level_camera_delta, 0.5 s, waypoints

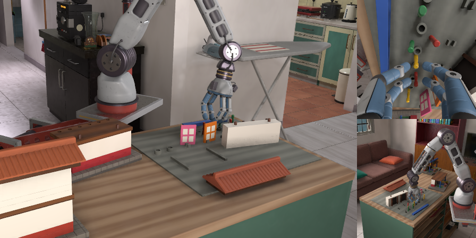R 156 541 1543, -19 96 -19, 70 0 -71, 23, tips 18 -20 147, 18 19 147, -18 20 147, -18 -19 146. Base. Camera 603, 2 34 94, 100 -5 0

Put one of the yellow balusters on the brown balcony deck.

R500503501500500500490t500505500i500495500m500496500r500505500 B500500500
